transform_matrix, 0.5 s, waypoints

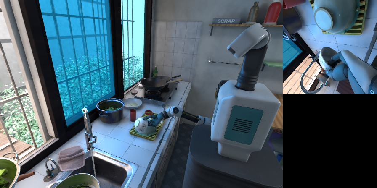R 489 -193 201, 74 62 26, 23 12 -96, 0, tips 14 39 124, 24 53 125, 6 54 126, -10 43 56, -22 42 51. Base. Camera 149 672 819, 35 -84 -41, -92 -39 2
matrix: 0.632 0.235 0.738 0.489 -0.773 0.124 0.623 -0.193 0.055 -0.964 0.259 0.201; gripper: 0.000; thumb: 0.014 0.039 0.124; index: 0.024 0.053 0.125; middle: 0.006 0.054 0.126; ring: -0.010 0.043 0.056; little: -0.022 0.042 0.051
base: 0.000 0.000 0.000

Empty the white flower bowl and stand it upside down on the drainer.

matrix: 0.569 0.300 0.766 0.486 -0.822 0.184 0.539 -0.299 0.021 -0.936 0.351 0.227; thumb: 0.016 0.057 0.117; index: 0.022 0.046 0.122; middle: 0.005 0.047 0.123; little: -0.021 0.041 0.052
